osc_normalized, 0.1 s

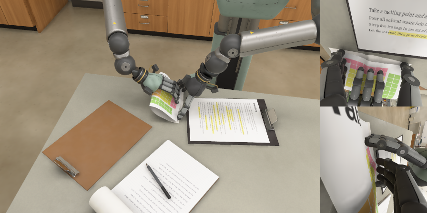R 468 -261 27, -1 78 -62, 0 62 78, 12, tips 0 -16 145, 23 14 146, 0 14 147, -23 14 146. L 472 -234 20, 0 -48 -88, 99 14 -7, 126, tips 0 76 145, 23 -75 147, 0 -74 147, -23 -74 147. Camera 1222 -184 781, -68 -12 -73, -17 99 0

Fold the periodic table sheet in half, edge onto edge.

[0.000, 0.000, 0.000, 0.000, 0.000, 0.000, 0.82, 0.000, 0.000, 0.000, 0.000, 0.000, 0.000, 0.000, -0.008, -0.001, 0.000, -0.007, 0.000, 0.001, 0.002, 0.003, 0.000, 0.000, 0.000, -1.00, 0.000, 0.000, 0.000, 0.000, 0.000, 0.000, 0.000, 0.000, 0.000, 0.000, 0.000, 0.000]
